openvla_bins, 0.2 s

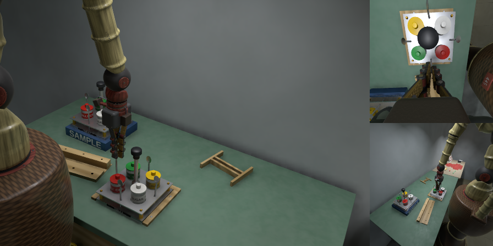R -232 100 1277, -10 85 51, -49 40 -77, 3. Base. Camera 896, 8 -86 -50

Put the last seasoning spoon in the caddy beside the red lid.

128 130 130 128 128 128 0 128 128 128
